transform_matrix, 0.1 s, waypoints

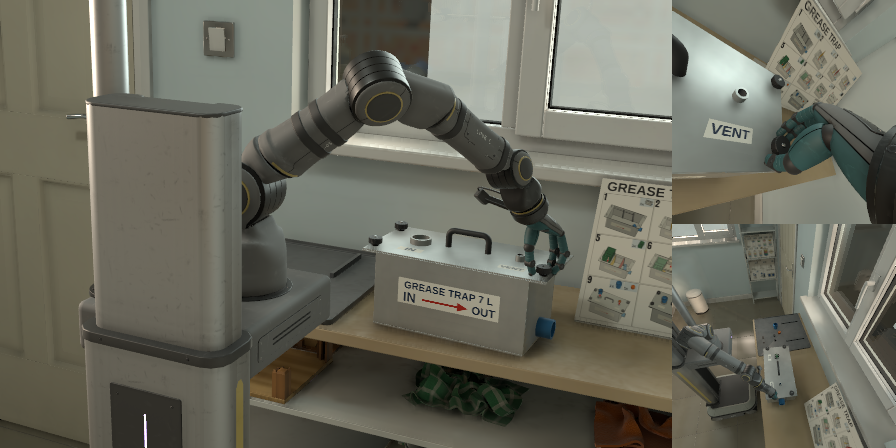R 415 -399 167, -3 0 -100, 80 -59 -2, 29, tips 13 19 104, 18 60 105, 3 60 105. Base. Camera -1167 -705 692, 88 39 -28, 42 -91 3
matrix: 0.593 0.805 -0.029 0.415 0.805 -0.593 0.000 -0.399 -0.017 -0.024 -1.000 0.167; gripper: 0.029; thumb: 0.013 0.019 0.104; index: 0.018 0.060 0.105; middle: 0.003 0.060 0.105
base: 0.000 0.000 0.000

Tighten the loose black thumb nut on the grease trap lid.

matrix: 0.146 0.989 -0.002 0.416 0.989 -0.146 0.002 -0.401 0.001 -0.003 -1.000 0.172; thumb: 0.013 0.018 0.104
